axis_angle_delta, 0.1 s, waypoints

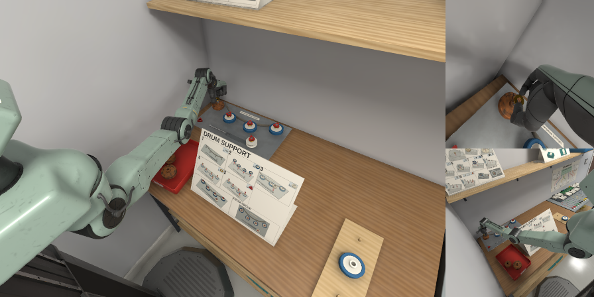R 863 338 81, 0 0 -100, 97 23 0, 11, tips 22 34 129, 23 76 131, 8 52 81, -13 49 73. Base. Camera 123 -403 855, 45 47 -76, 62 -77 -10

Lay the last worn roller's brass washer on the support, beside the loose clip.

position: -1.5 -0.1 1.4; rotation: -0.51 0.29 0.81 0.6; gripper: 0.0; thumb: 0.0 0.3 -0.1; index: 0.0 -0.4 -0.2; middle: 0.0 0.1 -0.3; ring: 0.0 0.1 -0.3
base: -0.1 0.0 0.0
